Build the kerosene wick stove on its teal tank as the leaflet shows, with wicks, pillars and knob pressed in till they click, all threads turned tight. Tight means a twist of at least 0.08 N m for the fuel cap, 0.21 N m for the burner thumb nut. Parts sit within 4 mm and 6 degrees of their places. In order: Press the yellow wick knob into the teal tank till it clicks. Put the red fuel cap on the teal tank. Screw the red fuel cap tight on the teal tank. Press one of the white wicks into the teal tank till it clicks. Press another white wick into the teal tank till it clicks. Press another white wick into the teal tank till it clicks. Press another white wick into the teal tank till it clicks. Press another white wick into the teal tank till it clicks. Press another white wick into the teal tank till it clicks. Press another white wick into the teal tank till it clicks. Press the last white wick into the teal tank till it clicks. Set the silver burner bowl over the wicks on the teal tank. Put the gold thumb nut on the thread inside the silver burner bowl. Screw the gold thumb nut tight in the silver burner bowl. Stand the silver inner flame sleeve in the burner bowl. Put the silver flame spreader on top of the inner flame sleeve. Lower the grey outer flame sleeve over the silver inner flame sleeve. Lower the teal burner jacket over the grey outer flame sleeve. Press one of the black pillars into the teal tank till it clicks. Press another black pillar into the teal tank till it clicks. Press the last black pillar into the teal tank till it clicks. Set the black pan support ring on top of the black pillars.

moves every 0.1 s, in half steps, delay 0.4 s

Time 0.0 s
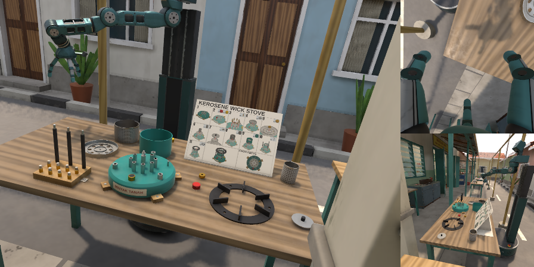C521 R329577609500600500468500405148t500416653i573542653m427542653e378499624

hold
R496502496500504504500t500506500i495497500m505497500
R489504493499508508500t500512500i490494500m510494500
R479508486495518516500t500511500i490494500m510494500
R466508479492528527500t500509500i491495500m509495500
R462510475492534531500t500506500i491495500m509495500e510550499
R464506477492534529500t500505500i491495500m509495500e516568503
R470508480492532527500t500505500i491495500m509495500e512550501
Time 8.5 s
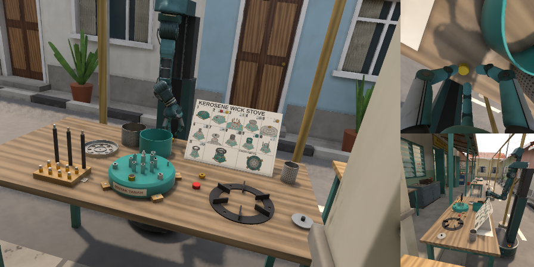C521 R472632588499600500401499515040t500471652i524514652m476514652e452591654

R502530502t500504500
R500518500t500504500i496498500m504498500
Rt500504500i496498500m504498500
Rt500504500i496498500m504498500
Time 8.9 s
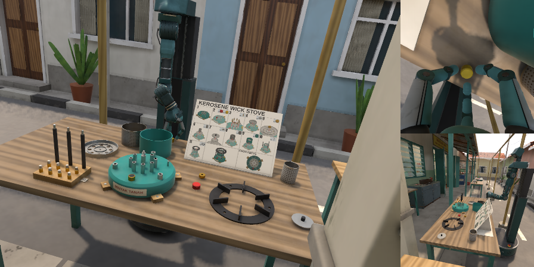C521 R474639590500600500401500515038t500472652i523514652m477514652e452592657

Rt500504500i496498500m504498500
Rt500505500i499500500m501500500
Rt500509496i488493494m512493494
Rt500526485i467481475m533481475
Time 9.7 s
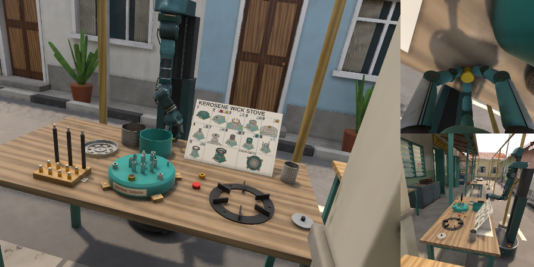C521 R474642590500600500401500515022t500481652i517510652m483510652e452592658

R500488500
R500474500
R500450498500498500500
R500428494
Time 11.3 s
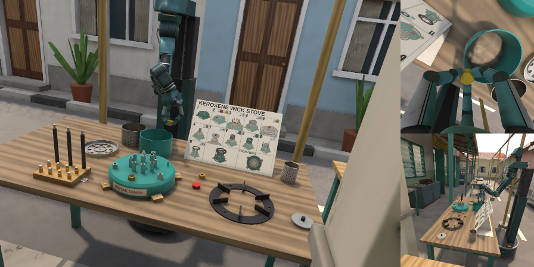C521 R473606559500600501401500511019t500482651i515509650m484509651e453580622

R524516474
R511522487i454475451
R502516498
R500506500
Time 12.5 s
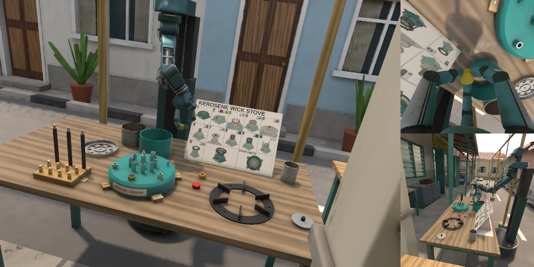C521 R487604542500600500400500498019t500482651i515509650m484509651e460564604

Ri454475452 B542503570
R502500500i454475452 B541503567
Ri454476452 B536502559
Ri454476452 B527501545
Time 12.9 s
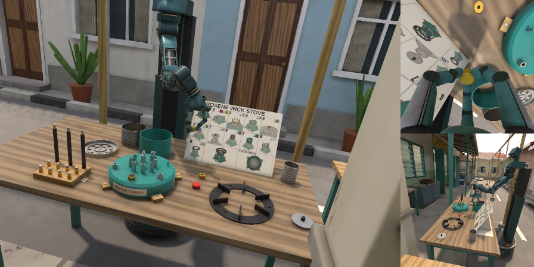C521 R503604536500600500401500485019t500482651i515509650m484509651e467564596

Ri454476452 B517501529
R497496503i454476452 B508500512
R495496503i454476452 B511500502
Ri454476452 B524500498
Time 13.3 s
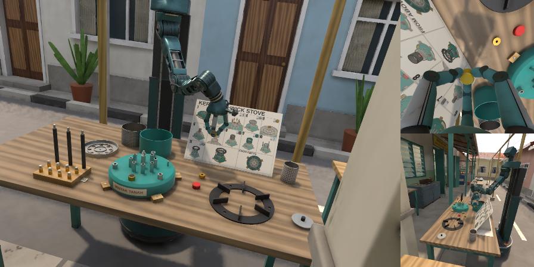C521 R526604531500600500406500467019t500482651i515509650m484509651e480564584

Ri454476452 B540500499
Ri454476452 B552500499
Rt499540468i454476452 B560500499
Ri454476452 B563500499
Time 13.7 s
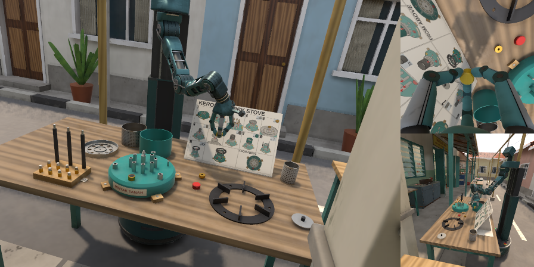C521 R530603530500600500407500463019t500482651i515509650m484509651e484564579

Ri454476452 B560500500
Ri454476452 B552500500
Ri454476452 B540500500
Ri454476452 B525500500
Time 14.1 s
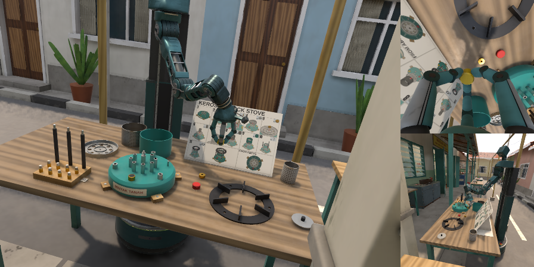C521 R530604506500600500407500464019t500482651i515509650m484509651e484564560

Ri454476452 B510500498
Ri454476452 B501500488
Ri454476452 B498500472
R497496503498502499500i454476453 B499500454
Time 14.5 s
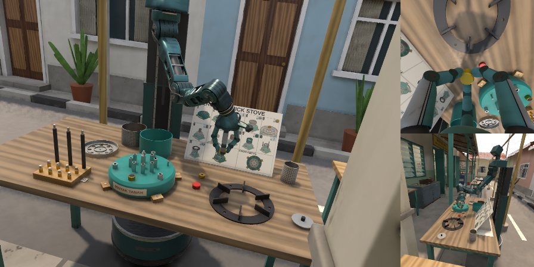C521 R531604486500600500407500464019t500482651i515509650m484509651e485564538

Ri454476453 B500500440
R495504493i454476452 B501500431
Ri454476452 B500500429
Ri454476452m547473445 B500500433
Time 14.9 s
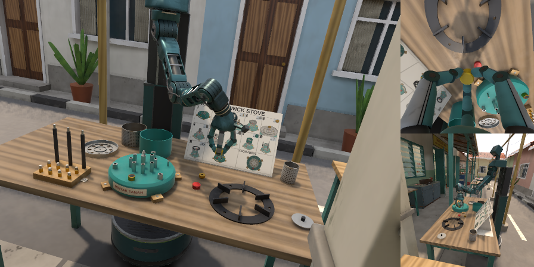C521 R525603483500600500405500468019t500482651i515509650m484509651e482564535

Ri454476452 B500500442
Ri454476453 B500500456
Ri454477453 B500500473
Ri454477453
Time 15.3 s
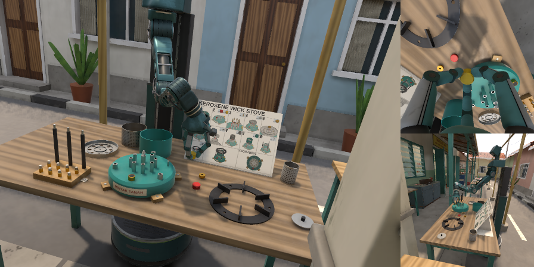C521 R498604471500600500401500488019t500482651i515509650m484509651e467565531

R504500500i454477453
Ri454477453
Ri454477453
Ri454477453
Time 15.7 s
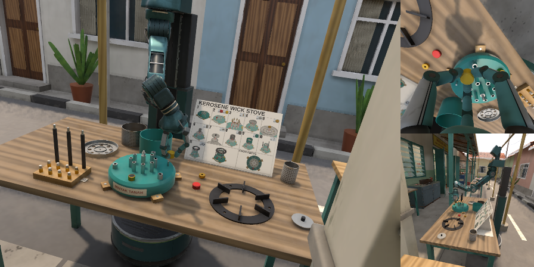C521 R482604467500600500400500499019t500482651i515509650m484509651e456565530

Rt499539468i454477453
R500500500t499539468i454477453
Rt499539468i454477453
Rt499539468i454477453
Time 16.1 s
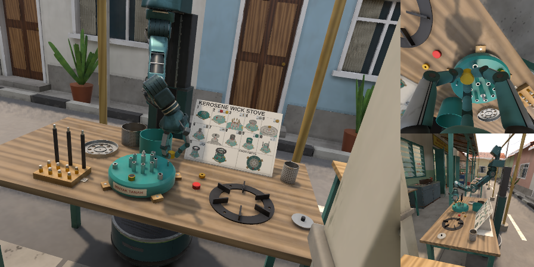C521 R483604468500600500400500499019t500482651i515509650m484509651e456565530

Rt499539468i454477453
Rt499539468i454477453
R497502508t499539468i454477453
R494504521t499539468i454477453
R488508543500498500500t499539468i454477453
R483512564500496500500t499539468i454477453m547473444
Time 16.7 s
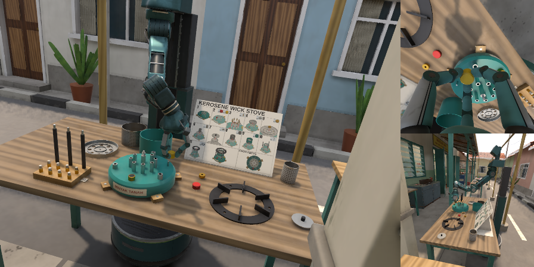C521 R483604468500600500400500499019t500482650i515509650m484509651e456565530

R477518584502494500500t499539468i454477453
R474522595502492500500t499539468i454477453
R479536580t499539468i454477453
R487550555502496502500t499539468i454477453
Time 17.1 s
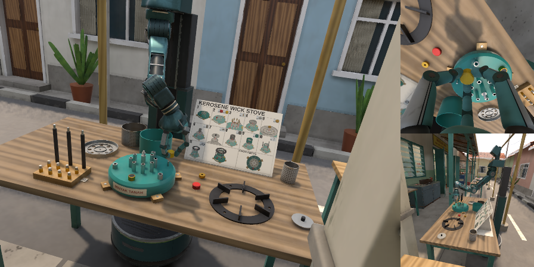C521 R481604472500600499400500498019t500482650i515509650m484509651e456568534

R492550527502496502500t499539468i454477453
R497538508t499539468i454477453
R500522500i454477453
Ri454477453m548473444
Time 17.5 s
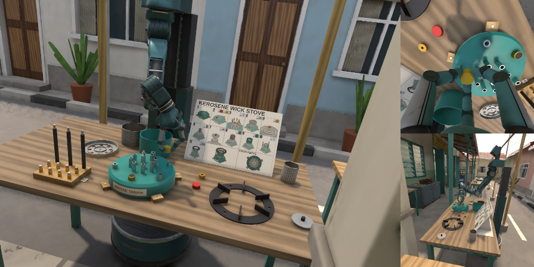C521 R477609489501600499400500494019t500482650i515509650m484509651e453579548

Rt499539469i454477454m548473444
Rt499539469i454477454m548473444
R500500500t499539469i454477454m548473444
Rt499539469i454477454m548473444
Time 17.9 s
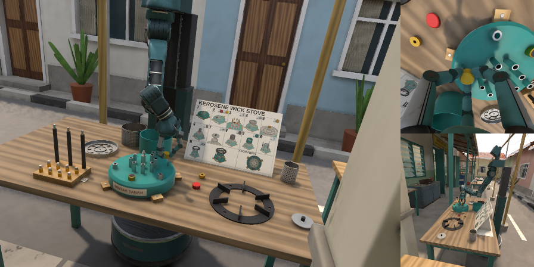C521 R476617492500600500400500492019t500482650i515509650m484509651e452582553

Rt499539469i454477454m548473444
Rt499539469i454477454m548473444
Rt499539469i454477454m548473444
Rt499539469i454477454m548473444
Rt499539469i454477454
R504500502498500498500t499539469i454477454
R508500505498500494500t499539469i454477454
R511500509497500492500t499539469i454477454m548473443
R511500509497500492500t499539469i454478454m548473443
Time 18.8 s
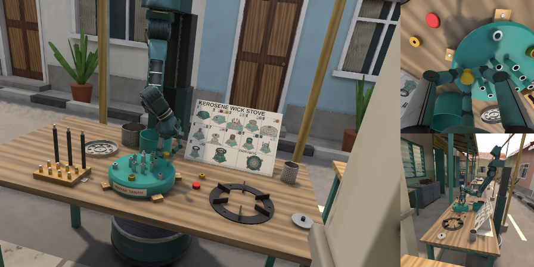C521 R476617493500600500400500492019t500482650i515509650m484509651e452582553

R508506505t499539469i454478454m548473443
R504512502t499539469i454478454m548473443
R500520500t499539469i454478454m548473443
R500524500t499539469i454478454m548473443
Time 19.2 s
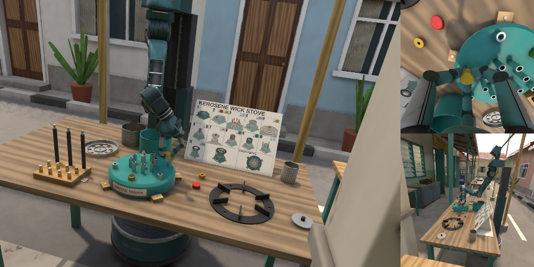C521 R478617494503600499400503492019t500482650i515509650m484509651e452583554

R500522500t499539469i454478454m548473443
R500520500t499539469i454478454m548473443
Rt499539469i453478454m547473445
Rt499538469i454478454m547474447
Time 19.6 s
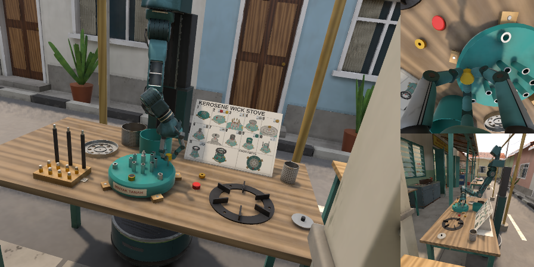C521 R478620494505600498400505492019t500482650i515509650m484509651e452584556

Rt499538469i453478454m547474447
Rt499538469i453478454m547474447
Rt499538470i453478454m547474447
R500502502t499538470i453478454m547474447
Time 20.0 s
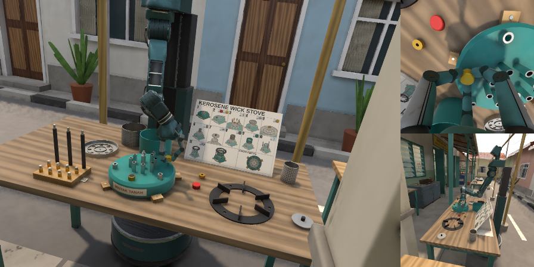C521 R478622494505600497400505492019t500483650i515509650m484509650e452584556

R500490502t499538470i453478454m547474447
R500478500t499538470i453478454m547474447
R500470500t499538470i453478454m547474447
R500478500t499538470i453478454m547474447
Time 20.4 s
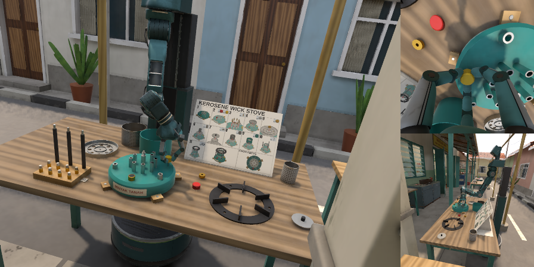C521 R478622494505600498400505492019t500483650i515509650m484509650e452584556

Rt499538470i453478454m547474447
R500500500t499538470i453478454m547474447
R500506500t499538470i453478454m547474447
Rt499538470i453478454m547474447
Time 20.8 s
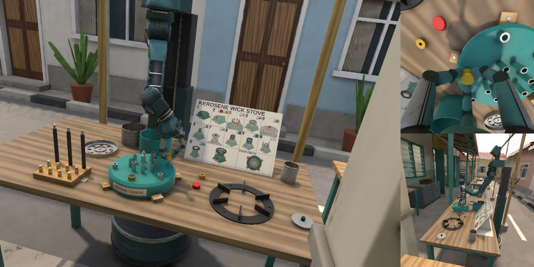C521 R478618494505600498400505492019t500483650i515509650m484509650e452584556

Rt499538471i453478454m547474447
R500500500t499538471i453478454m547474447
Rt499538471i453478454m547474447
Rt499538471i453478454m547474447
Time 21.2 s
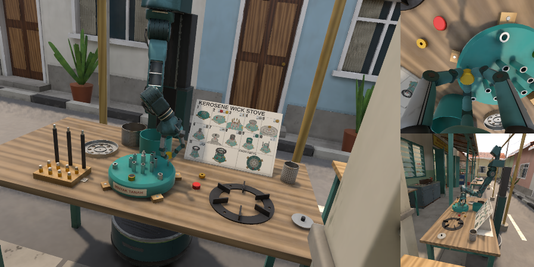C521 R478618494505600498400505492019t500483650i515509650m484509650e452584555

Rt499538471i453478454m547474447
Rt499538471i453478454m547474447
Rt499538471i453478454m547474447
Rt499538471i453478454m547474447
Rt499538471i453478454m547474447
Rt499538471i453478454m547474447
R500506500498500500500t499538471i453478454m547474447
R500512500496500502500t499538471i453478454m547474447
R500518502t499538471i453478454m547474447
R500520502t499538471i453478454m547474447
R500520500t499538471i453478454m547474447
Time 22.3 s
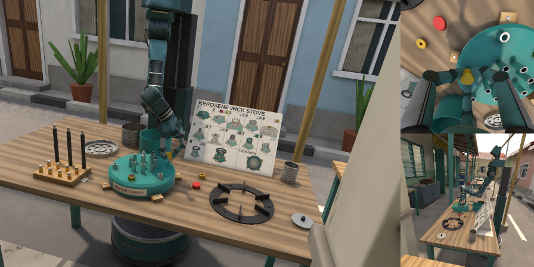C521 R478618494505600498400505492019t500483650i515509650m484509650e452584556

R500518498t499538471i453478454m547474447
R500512500t499538471i453479454m547474446
Rt499538471i453479454m547474446
Rt499538471i453479454m547474446
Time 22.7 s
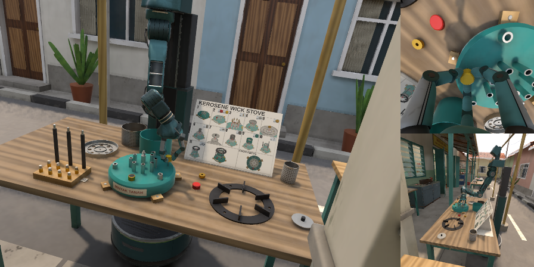C521 R478622494504600497400504492019t500483650i515509650m484509650e452584557

Rt499538471i453479454m547474446
Rt499538471i453479454m547474446
R500506498t499538471i453479454m547474446
R500514498t499538471i453479454m547474446
R500518500t499537471i453479454m547474446
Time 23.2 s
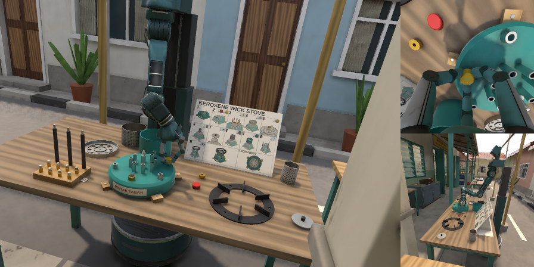C521 R478624494504600497400503492019t500483650i515509650m484509650e452585558

R500524500t499537472i453479455m547474447
R500528500t499537472i453479455m547474447
R500532498t500539469i455474449m546473449
R500532498
hold
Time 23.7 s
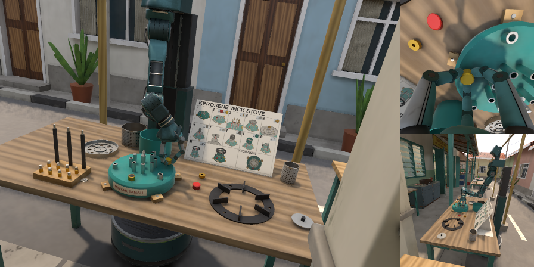C521 R479625494504600496400504492018t500483650i515509650m484509650e452585558

hold
R498516500t500525484i468482475m534480475
R498502500t500505498i493496498m507496498
R500502500t500499500i500500501m500500501
